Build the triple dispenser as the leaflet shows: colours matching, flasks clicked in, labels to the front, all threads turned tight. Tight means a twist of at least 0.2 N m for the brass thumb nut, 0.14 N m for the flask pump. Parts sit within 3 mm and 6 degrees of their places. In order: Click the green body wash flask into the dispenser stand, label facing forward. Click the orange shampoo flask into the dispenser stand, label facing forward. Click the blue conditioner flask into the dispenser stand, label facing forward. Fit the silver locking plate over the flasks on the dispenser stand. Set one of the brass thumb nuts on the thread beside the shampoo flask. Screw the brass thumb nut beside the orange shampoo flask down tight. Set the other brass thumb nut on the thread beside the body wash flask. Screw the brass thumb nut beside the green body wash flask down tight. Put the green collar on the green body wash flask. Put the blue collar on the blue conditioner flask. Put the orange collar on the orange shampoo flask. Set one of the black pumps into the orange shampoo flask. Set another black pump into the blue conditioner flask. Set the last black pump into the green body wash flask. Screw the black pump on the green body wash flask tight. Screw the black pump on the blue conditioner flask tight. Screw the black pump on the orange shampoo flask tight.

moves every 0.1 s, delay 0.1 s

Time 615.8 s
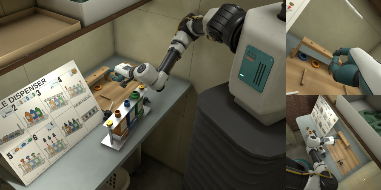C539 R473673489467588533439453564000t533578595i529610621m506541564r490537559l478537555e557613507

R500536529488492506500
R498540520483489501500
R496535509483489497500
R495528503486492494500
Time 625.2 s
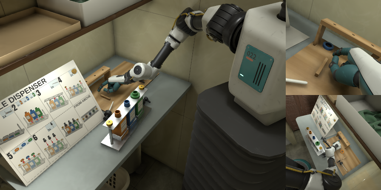C539 R462698495467594489414475545000t533578595i529610621m506541564r490537559l478537555e555608509

R488499498
R486499497
R485499497500500501500
R485500497
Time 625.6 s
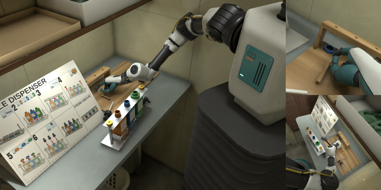C539 R457698495466593488414475545000t533578595i529610621m506541564r490537559l478537555e556613507

R486500498500501501500
R488499497
R490498498500500501500
R492499498500500501500
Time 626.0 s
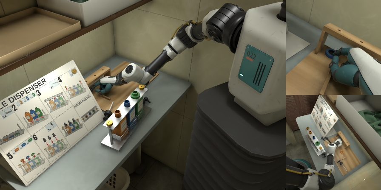C539 R451699494465593487415474546000t533578595i529610621m506541564r490537559l478537555e556620503

R494499499
R497499498
R499499498
R500500499
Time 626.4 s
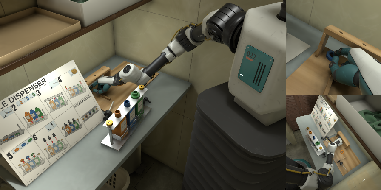C539 R448699494464592487415473546000t533578595i529610621m506541564r490537559l478537555e555622502

R500501499
R500501499
R500501499
R500501499
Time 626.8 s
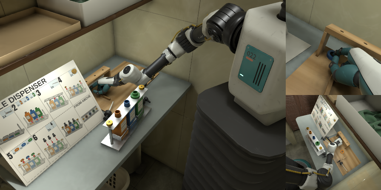C539 R448700494464592487415473546000t533578595i529610621m506541564r490537559l478537555e555624501

hold
R502499499500501500500
R504498500499501499500
R507497501499502498500
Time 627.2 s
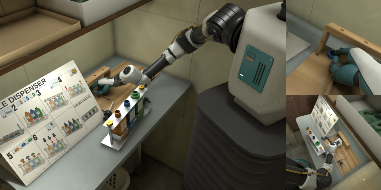C539 R449701494464592487415473546000t533578595i529610621m506541564r490537559l478537555e556624500

R509496501499503497500
R511496501499503497500
R512497502499503497500
R511497503499503497500
